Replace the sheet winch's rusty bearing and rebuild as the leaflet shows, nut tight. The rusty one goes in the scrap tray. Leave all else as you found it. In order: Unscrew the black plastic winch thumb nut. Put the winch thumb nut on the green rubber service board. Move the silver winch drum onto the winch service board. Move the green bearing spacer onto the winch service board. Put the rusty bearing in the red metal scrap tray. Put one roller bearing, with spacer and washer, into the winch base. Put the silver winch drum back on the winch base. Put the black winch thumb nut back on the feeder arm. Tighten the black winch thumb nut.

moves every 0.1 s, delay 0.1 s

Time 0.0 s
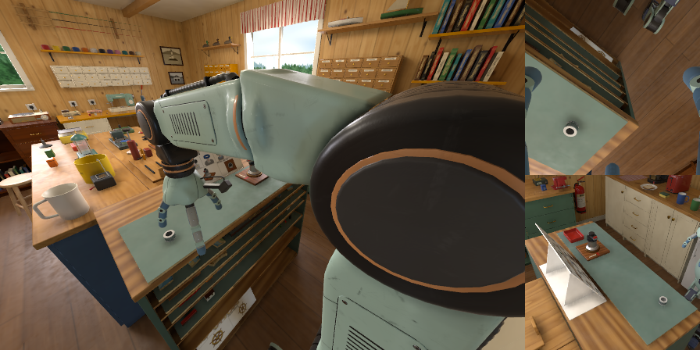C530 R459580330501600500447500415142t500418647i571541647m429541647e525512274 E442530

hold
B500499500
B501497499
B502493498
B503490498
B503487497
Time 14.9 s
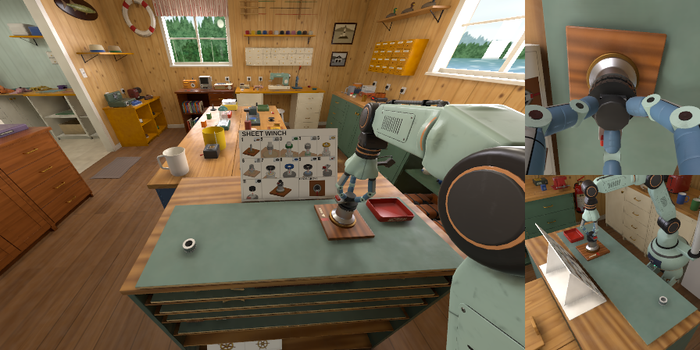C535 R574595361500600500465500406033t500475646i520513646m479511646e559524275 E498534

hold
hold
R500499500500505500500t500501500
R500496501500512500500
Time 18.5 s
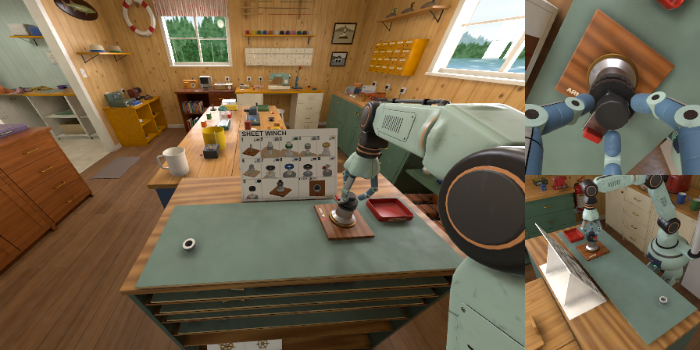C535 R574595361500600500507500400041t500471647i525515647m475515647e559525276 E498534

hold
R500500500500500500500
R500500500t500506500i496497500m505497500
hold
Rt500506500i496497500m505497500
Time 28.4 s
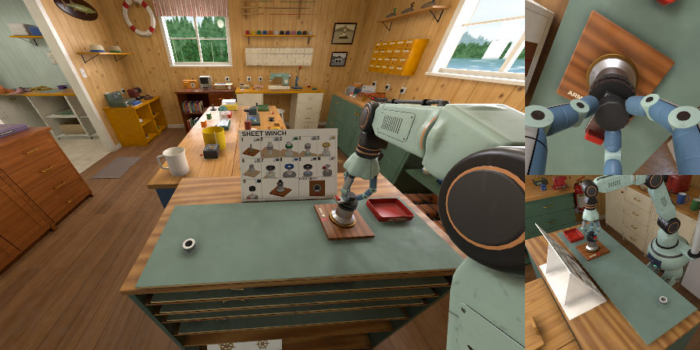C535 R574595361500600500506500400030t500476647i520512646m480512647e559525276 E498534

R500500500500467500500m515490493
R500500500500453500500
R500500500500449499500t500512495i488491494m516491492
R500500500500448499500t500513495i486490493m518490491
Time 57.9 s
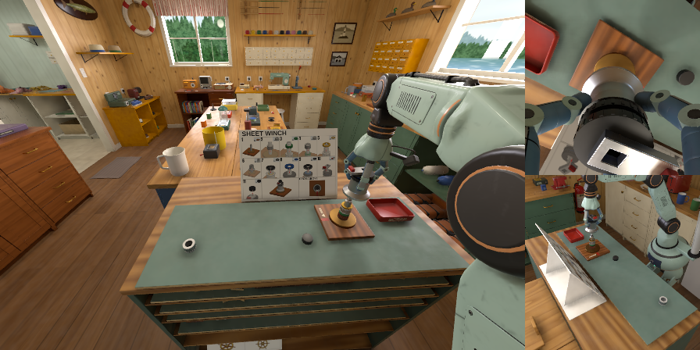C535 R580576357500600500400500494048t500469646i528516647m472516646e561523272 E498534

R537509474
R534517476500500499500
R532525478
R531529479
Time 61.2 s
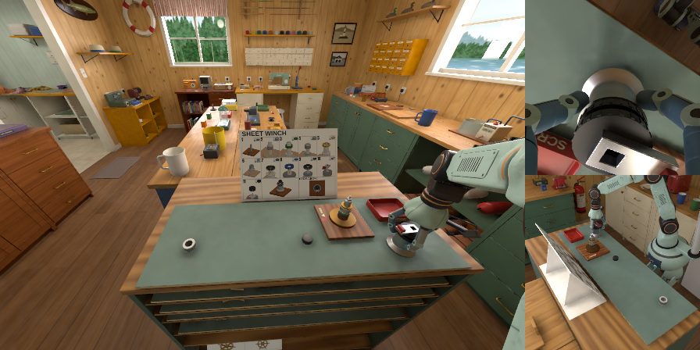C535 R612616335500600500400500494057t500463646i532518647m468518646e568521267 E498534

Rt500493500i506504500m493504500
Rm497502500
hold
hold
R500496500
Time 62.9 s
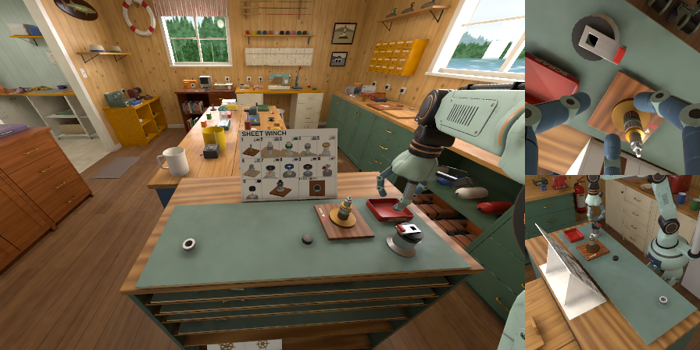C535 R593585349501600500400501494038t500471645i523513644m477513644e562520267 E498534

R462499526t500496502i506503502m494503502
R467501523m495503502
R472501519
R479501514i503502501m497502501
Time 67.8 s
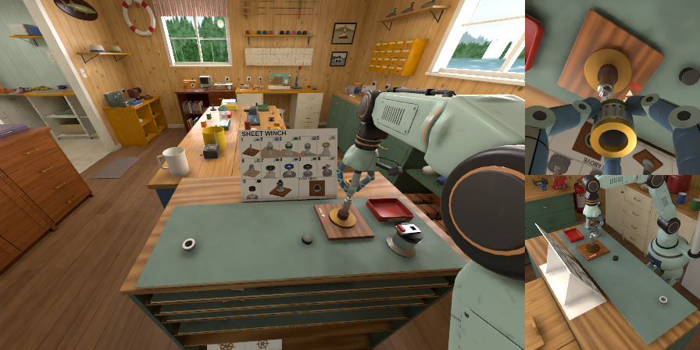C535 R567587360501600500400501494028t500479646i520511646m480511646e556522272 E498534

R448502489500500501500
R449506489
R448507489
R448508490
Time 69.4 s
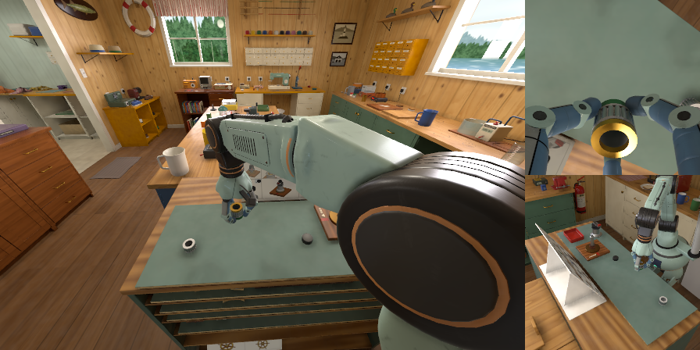C535 R474599340501600500400501494028t500479646i520511646m480511646e528527273 E498534

R448508489
R451508490
R453508491
R461506492
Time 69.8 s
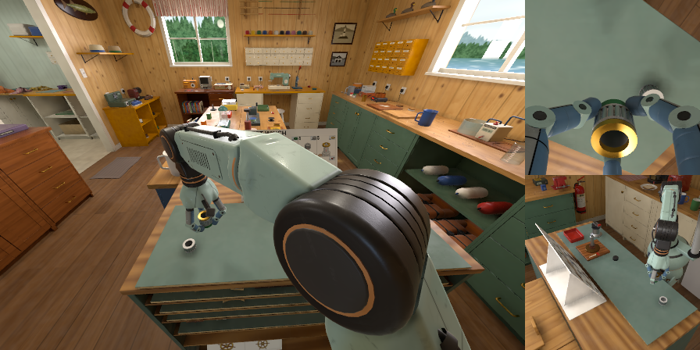C535 R454602336501600500400501493028t500479646i520511646m480511646e515535276 E498534

R469505493
R479503496
R486502498
R494501499500500501500
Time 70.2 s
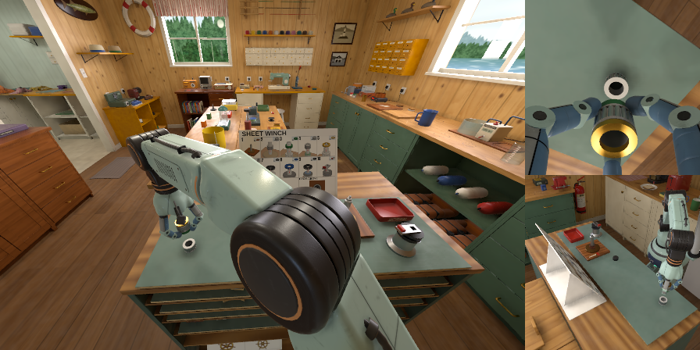C535 R442604333501600500400501493028t500479646i520511646m480511646e508540277 E498534

hold
hold
hold
R502506500
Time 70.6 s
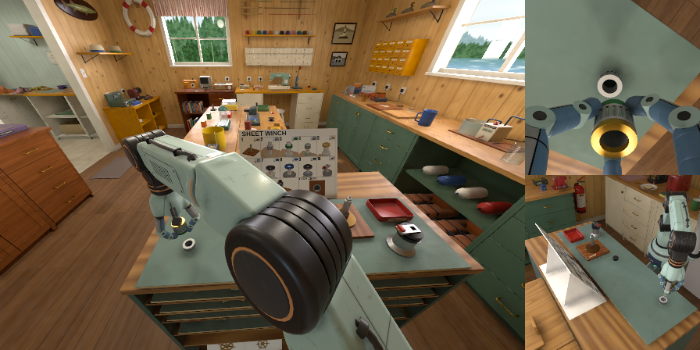C535 R441604333500600500400500493028t500479646i520511646m480511646e508540277 E498534

R503513500
R503521500
R502526500
R501523500
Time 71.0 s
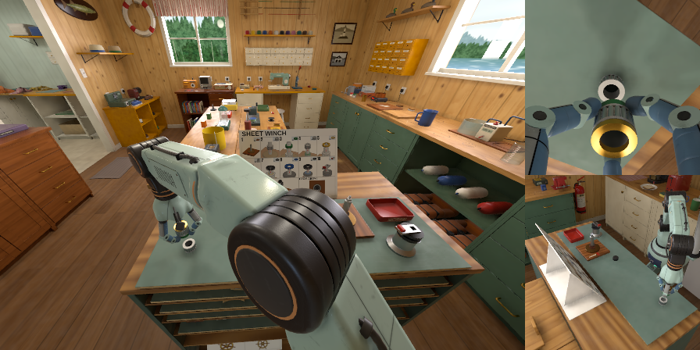C535 R442611333500600500400500493028t500479646i520511646m480511646e509540278 E498534

R501518500
R500513500
R500508500
R500506500t500508497m511495496
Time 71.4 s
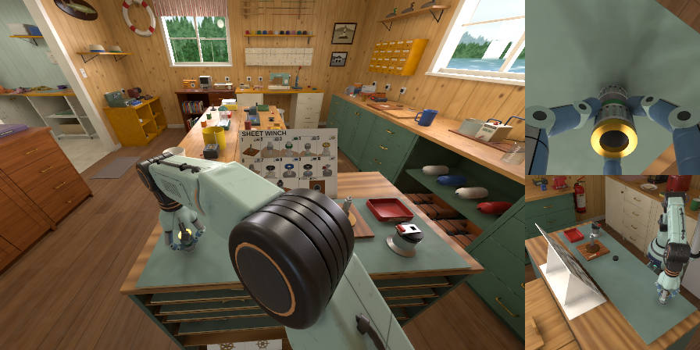C535 R443618333500600500400500493028t500479646i520511646m480511646e509541278 E498534

R500506500
R500504500
hold
hold
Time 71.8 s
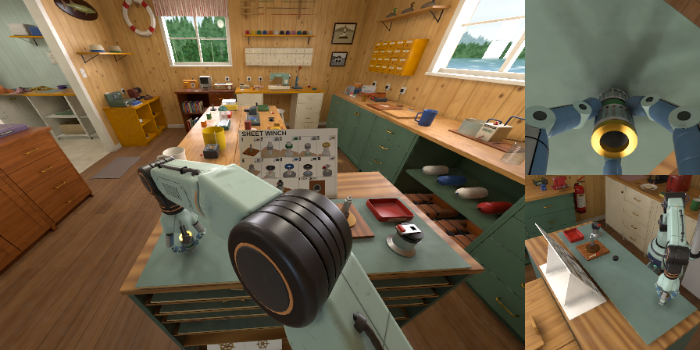C535 R443620333500600500400500493028t500479646i520511646m480512646e508541279 E498534

Rt500504499i494497498m506497498
Rt500501500i499500500m501500500
Rt500498500i502501500m498501500
Rt500496500i503502500m496502500
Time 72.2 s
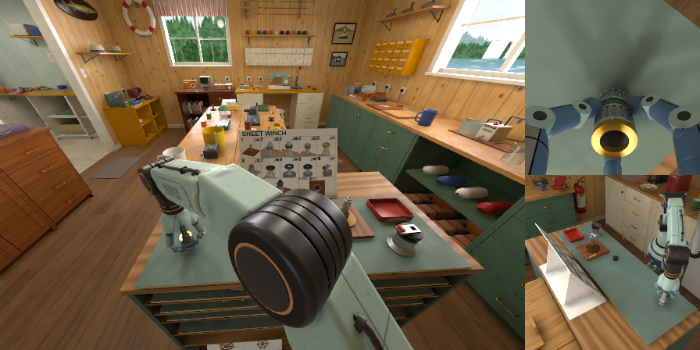C535 R443620333500600500400500493030t500478646i521512647m479512647e508541279 E498534

Rt500491500i507504500m493504500
Rt500491500
Rt500494500i504502500m496502500
hold
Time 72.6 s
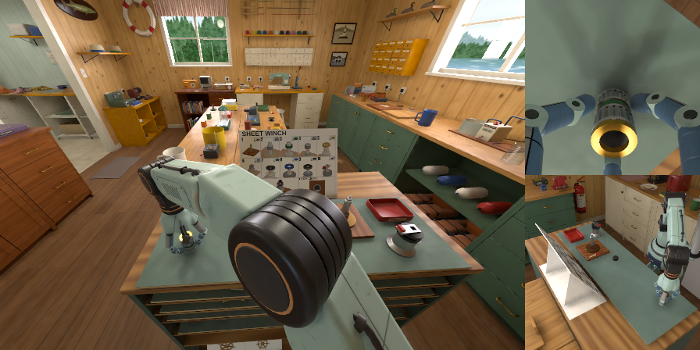C535 R443620333500600500400500493045t500469646i527516647m473516647e508541278 E498534

R500497500
R500490500
R500481500
R500473500
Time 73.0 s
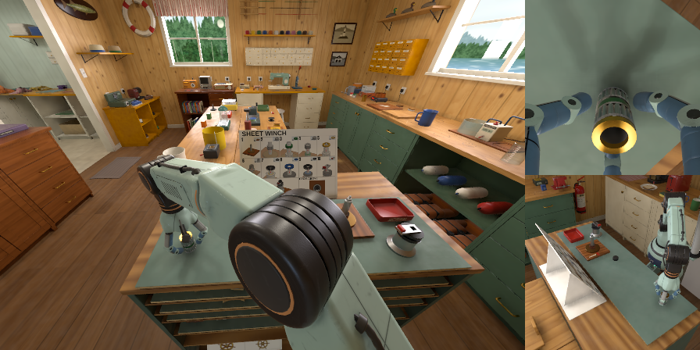C535 R443617333500600500400500493047t500468646i527516647m472516647e509540278 E498534

R504466500
R511461502
R524466505t500499500i501501500m499501500
R538480508
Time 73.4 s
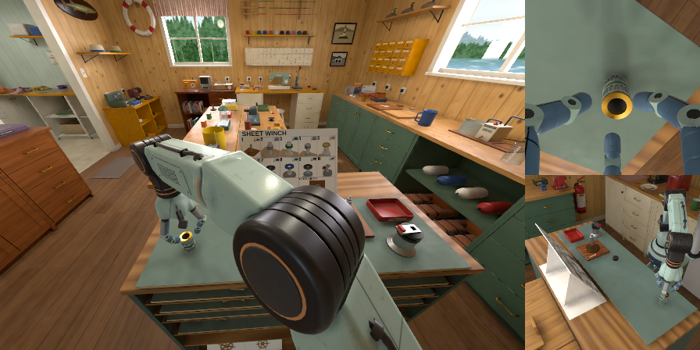C535 R446602334500600500400500493047t500468646i527516647m472516647e513536276 E498534

R548488510
R551492510
R550493510
R550492510
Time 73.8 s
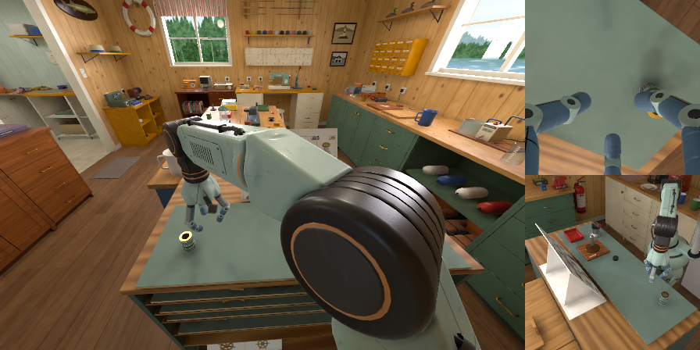C535 R466597338500600500400500493049t500467646i528516647m472517647e526528273 E498534

R550492510
R550493510
R551493511
R551492511
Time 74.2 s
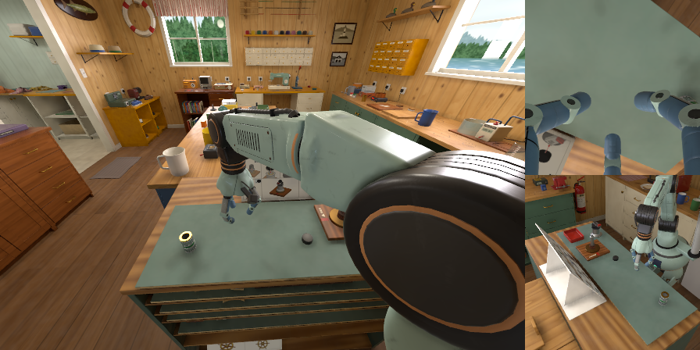C535 R488594343499600500400499493049t500467646i528516647m472517647e537523270 E498534

R550492510
R550493510
R550493510501500499500
R550492510
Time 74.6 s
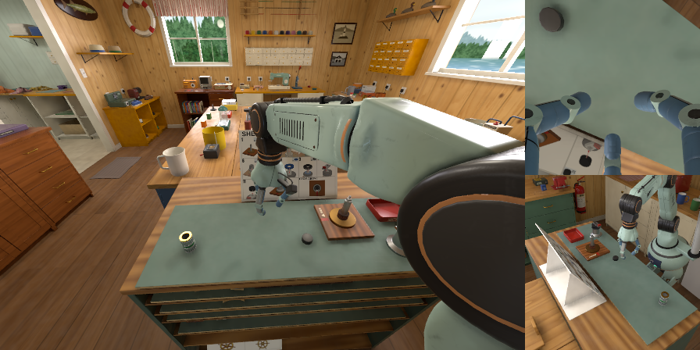C535 R513590348499600500400499493049t500467646i528516647m472517647e544520267 E498534

R550492510
R551492511
R550493511
R550493511
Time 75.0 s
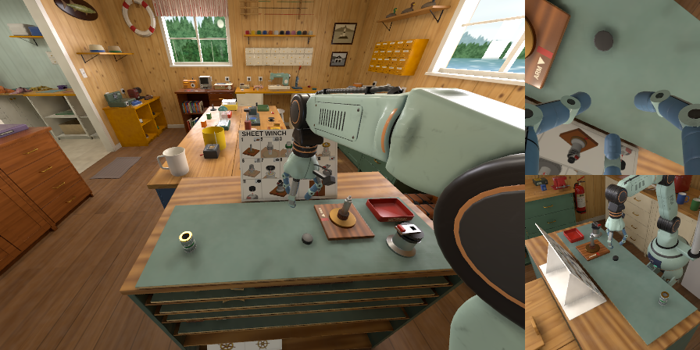C535 R535587353499600500400499493049t500467646i528516647m472517647e549520267 E498534

R550493511
R551494511
R549497510
R547500509
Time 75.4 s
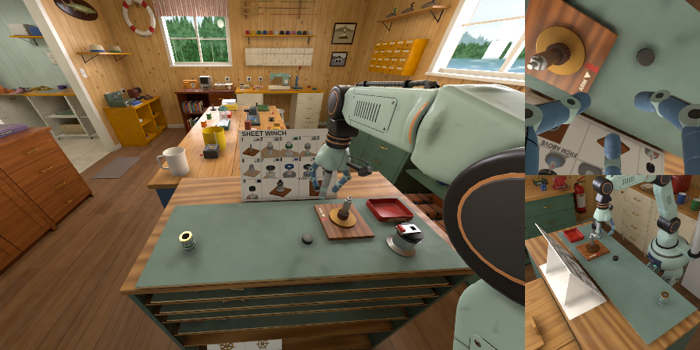C535 R554585357499600500400499493049t500467646i528516647m472517647e554521270 E498534

R542501509
R533501507
R524501505
R516501503
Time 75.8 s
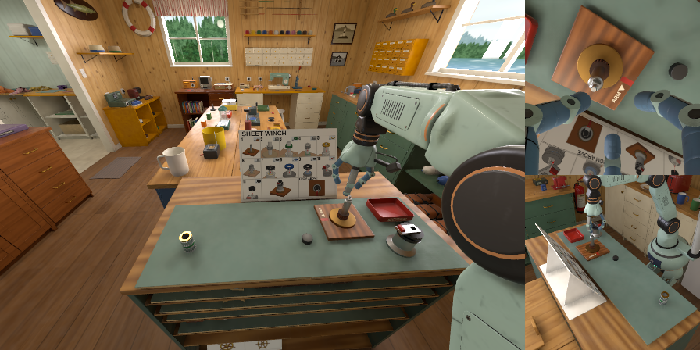C535 R570585360499600500400499493049t500467646i528516647m472517647e558524274 E498534

R509501502500500499500
R503500501
hold
R500500500
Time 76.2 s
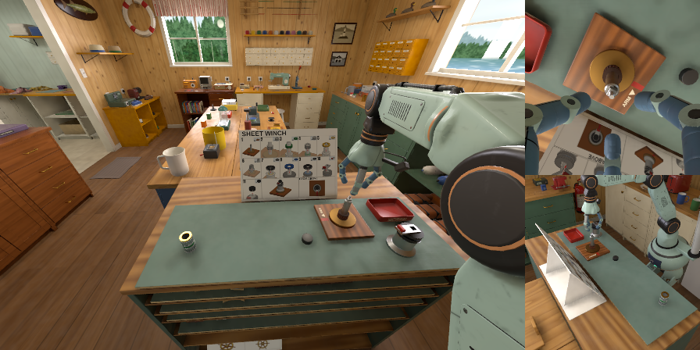C535 R574585361500600500400500493049t500467646i528516647m472517647e559524275 E498534

hold
R500504500
R500511500
R500521500
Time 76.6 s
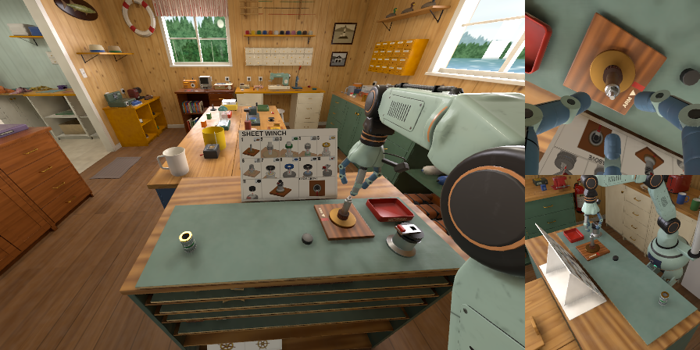C535 R574587361500600500400500493049t500467646i528516647m472517647e559524275 E498534

R500530501
R500536501
R500538500
R500537500
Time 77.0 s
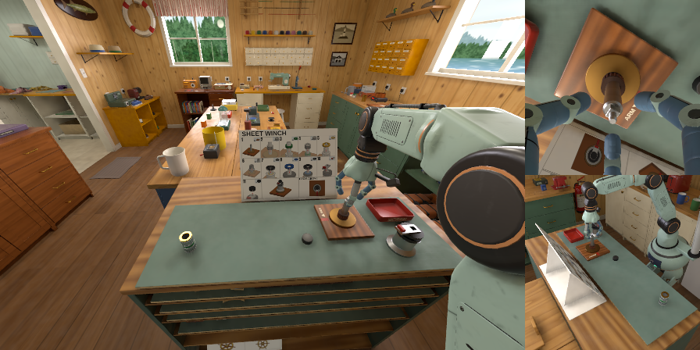C535 R574602361500600500400500493049t500467646i528517647m472517647e559525276 E498534

R500534500
R500528500
R500520500
R500513500
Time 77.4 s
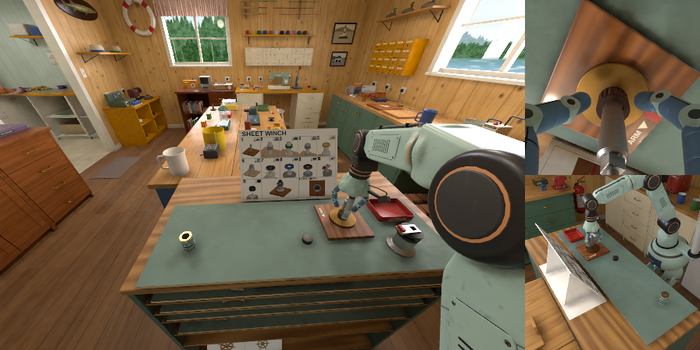C535 R574614361500600500400500493049t500467646i528517647m472517647e560527279 E498534

R500510500
R500506500
R500503500
hold
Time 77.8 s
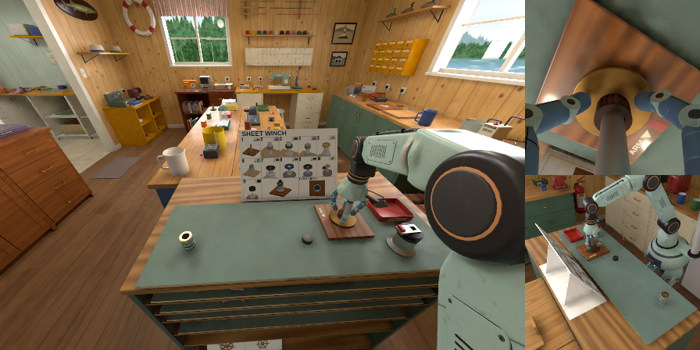C535 R574617361500600500400500493049t500467646i528517647m472517647e560527279 E498534

hold
Rt500511500i490494500m510494500
hold
Rt500512500i489494500m511494500
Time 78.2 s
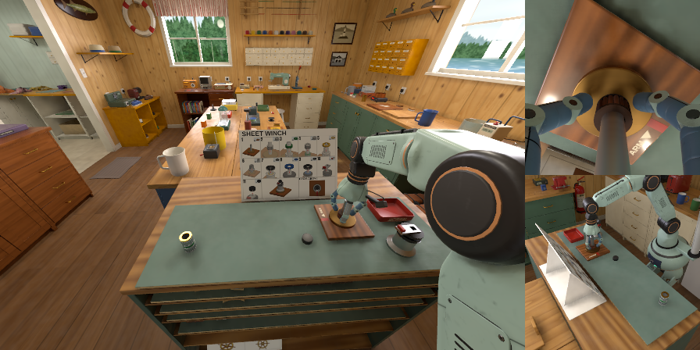C535 R574617361500600500400500493035t500475646i522513647m477513647e560527279 E498534

Rt500501500i498499499m502499499
Rt500503498i493496497m506496497
Rt500508496i488493494m512493494
Rt500510495i486492493m514492493
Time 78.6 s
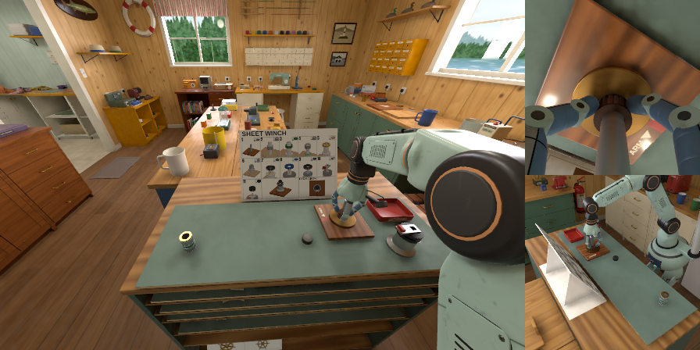C535 R574617361500600500400500493031t500477646i521512647m479512647e560527279 E498534

hold
hold
Rm513494494
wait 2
R500496500
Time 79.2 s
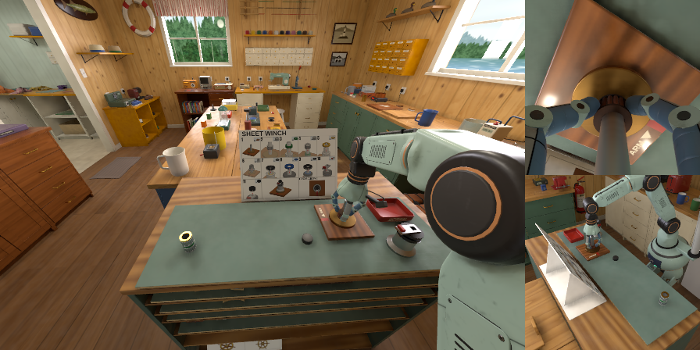C535 R574617361500600500400500493030t500477646i521511646m479511646e560527279 E498534

R500491500
R500486500
R500481500
R500473500
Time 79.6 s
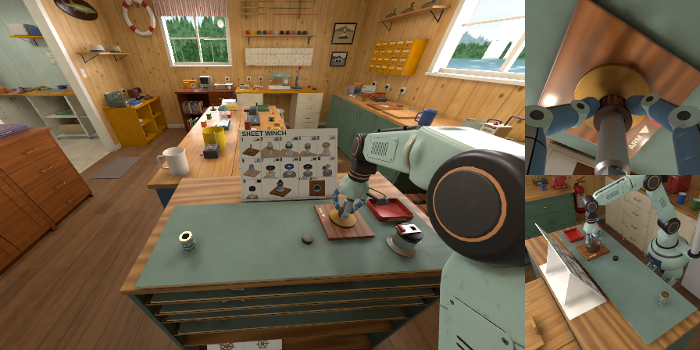C535 R574613361500600500400500493030t500477646i521511646m479512646e559526278 E498534

R500466499
R500459499
R501456500
R507457502
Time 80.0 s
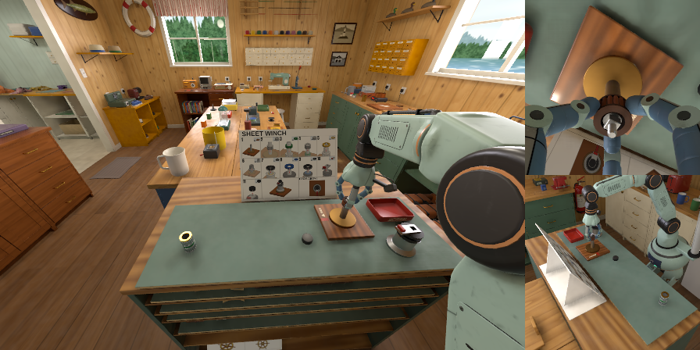C535 R574595361500600500400500493030t500477646i521511646m479512646e559524275 E498534

R516462503
R531478506
R544495509
R550508511500501500500
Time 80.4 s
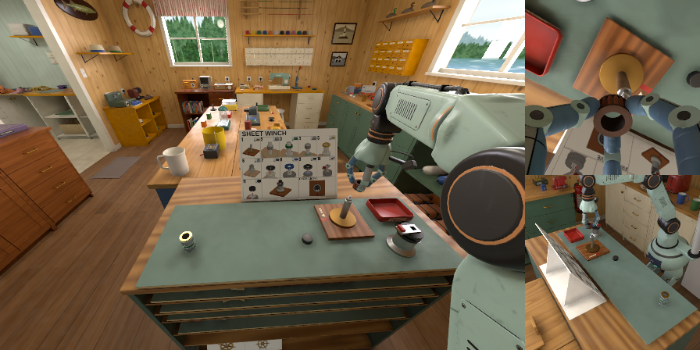C534 R584584363500600500400500493030t500477646i521511646m479512646e564528280 E498534

R548516511
R545522510500501499500
R544525509
R542525509
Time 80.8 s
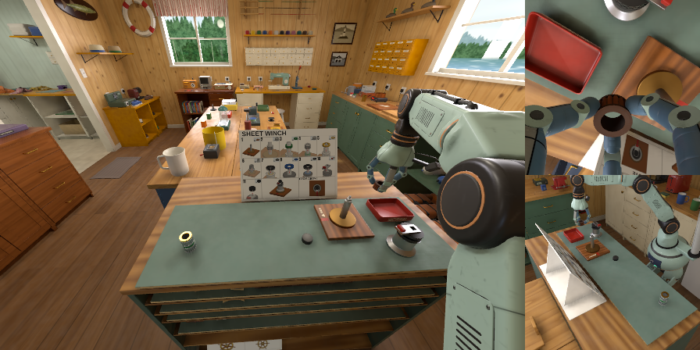C535 R604592368500600500400499495030t500477646i521511646m479512646e574536288 E498534

R538523508
R532519507
R525515505
R517510504i486494494
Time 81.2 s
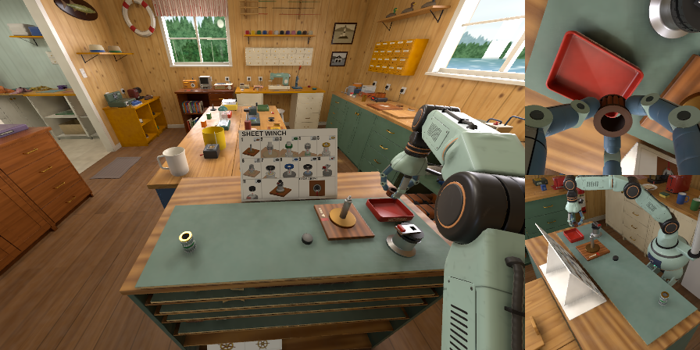C535 R620601371500600500400500495030t500477646i521511646m479512646e582545293 E498534

R511506502
R505503501
hold
hold
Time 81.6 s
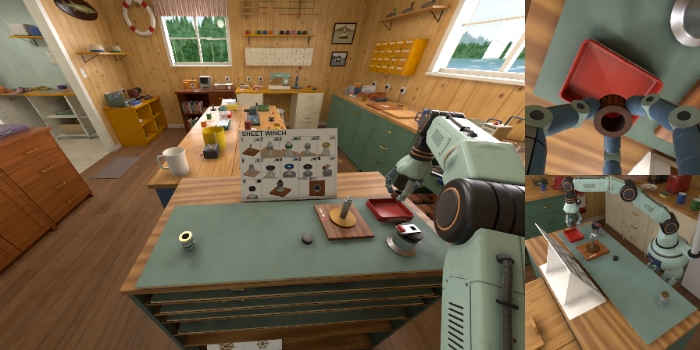C535 R624603372500600500400500495030t500478645i520512646m479512646e584547295 E498534

R500506501
R500514501
R499522501
R499528502
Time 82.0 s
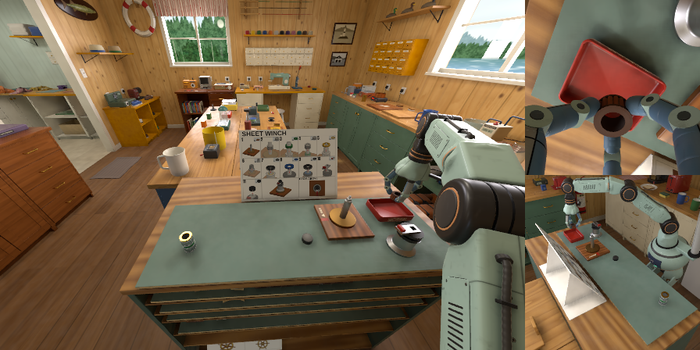C535 R624607372500600500400500495030t500478645i520512646m479512646e584547295 E498534

R500528502
R500525501
R500518500
R500511500
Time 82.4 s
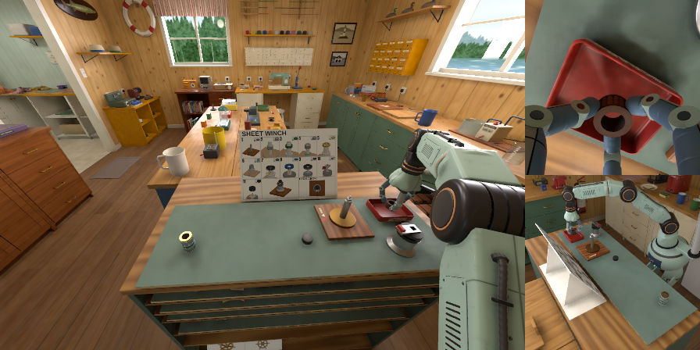C535 R623619373500600500400500495030t500478645i520512646m479512646e583548296 E498534

R500508500
R500507500
R500505500
hold
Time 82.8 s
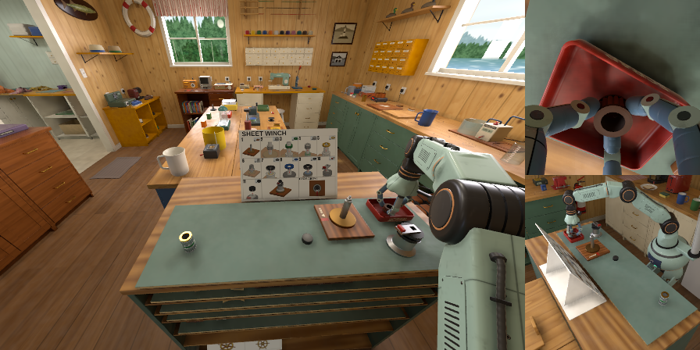C535 R623622373500600500400500495030t500478645i520512646m479512646e583549296 E498534

hold
hold
Rt500504499i493497497m507497497
Rt500499500i499500500m501500500
Rt500498500i502501500m498501500
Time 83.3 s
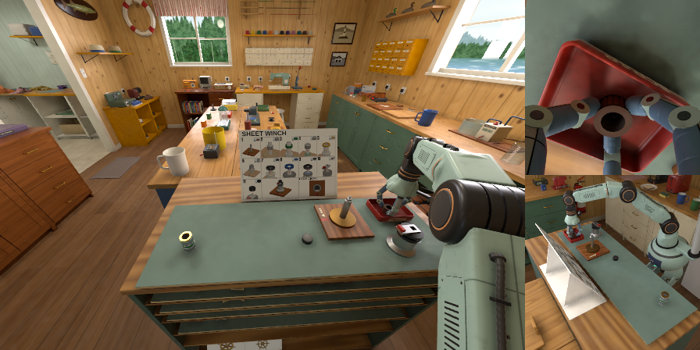C535 R623623373500600500400500495032t500476646i521512647m478512647e583549296 E498534

Rt500496500i503502500m497502500
Ri503502500m497502500
hold
Rt500498500i502501500m498501500
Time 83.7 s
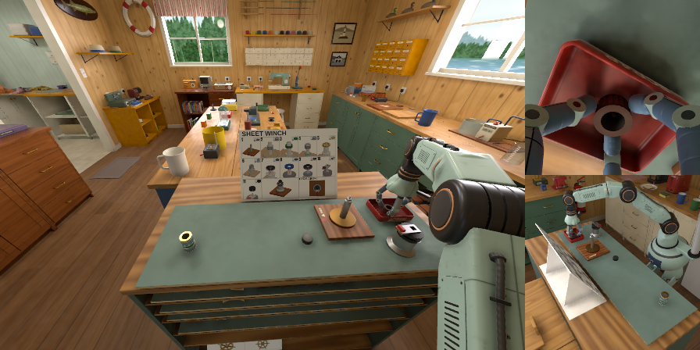C535 R623623373500600500400500495040t500473646i524514647m475514647e583549296 E498534

Ri502501500
R500496500t500498501m499501500
R500489500
R500479500
R500470499t500499500
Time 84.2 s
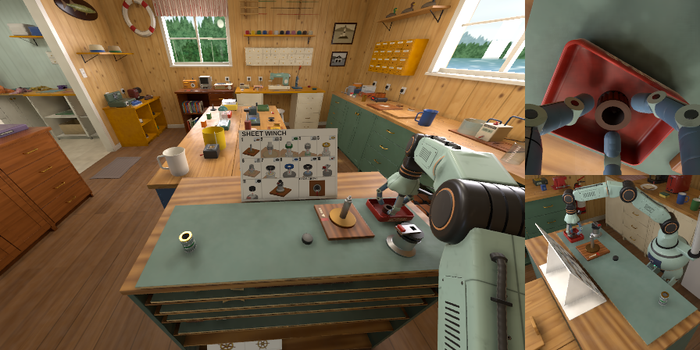C535 R623616373500600500400500495043t500471647i526515647m474515647e583548295 E498534

R496463498
R488460497
R475466495t500496500i504502500m496502500
R460481492
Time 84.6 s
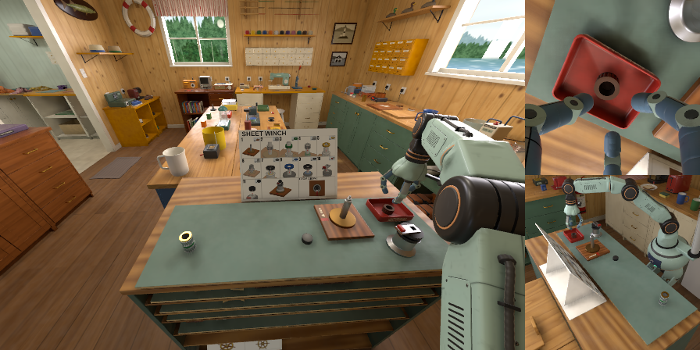C535 R618602372500600500400500495045t500469647i526515647m474515647e580543293 E498534

R451485490i503502500
R451480489
R454473490
R457470491
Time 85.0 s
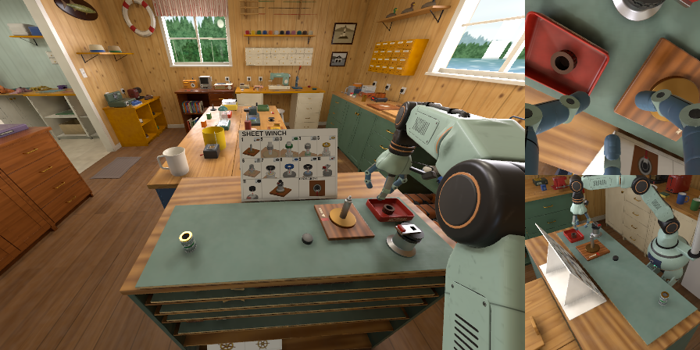C535 R595591367501600501400501495051t500466647i529517647m470517647e569532284 E498534

R455474490
R451482489
R449490489
R447496489
